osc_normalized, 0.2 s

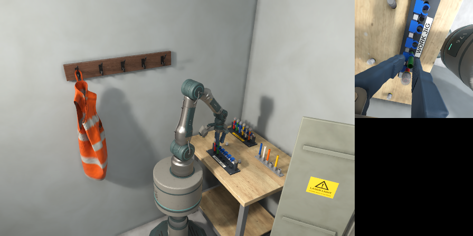R 355 136 132, -1 0 -100, -99 -17 1, 23. Base. Camera -385 -1270 1218, 25 84 -49, 96 -29 0

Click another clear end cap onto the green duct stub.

[0.033, 0.097, 0.220, -0.001, -0.002, 0.021, 0.17, 0.000, 0.000, 0.000]
